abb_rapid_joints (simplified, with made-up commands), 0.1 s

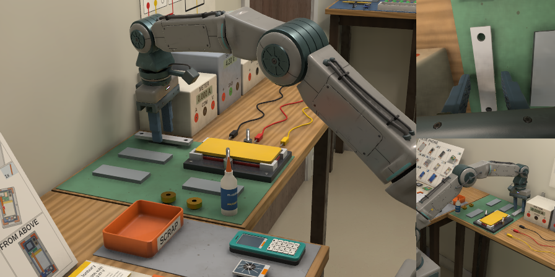R joints 6 48 -7 51 -1 79 -18, 716 -127 30, 2 -12 -99, -14 98 -12, 41. Torso joints 315. Base. Camera -79 926 539, 50 -78 -37, -85 -53 -2
MoveAbsJ [5.5,48.1,-7.5,51.2,-0.8,78.6,-18.3], v10, fine, tool0;
g_MoveTo 40.6;
Set_torso [314.9];
Set_base [0.0,0.0,0.0];

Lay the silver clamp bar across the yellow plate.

MoveAbsJ [5.5,48.2,-7.5,51.7,-0.8,78.0,-18.2], v40, fine, tool0;
